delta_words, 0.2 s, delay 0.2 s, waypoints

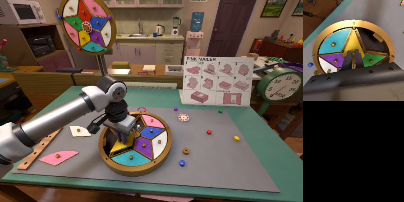R -112 398 309, 0 100 0, -90 0 44, 11. Base. Head 4 35. Camera 1342, 0 57 82, 100 0 0

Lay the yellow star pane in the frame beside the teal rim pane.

R down 10 tipaway 0 close 11 B500500500 E496502
